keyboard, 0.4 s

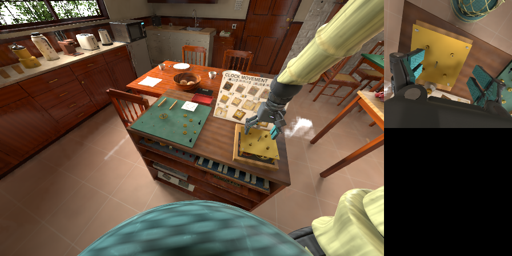R 308 434 396, -1 100 0, -97 -1 26, 102. Base. Camera 606, 0 71 70, 100 0 0

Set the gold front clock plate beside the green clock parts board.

> d18 f23 s16 e1
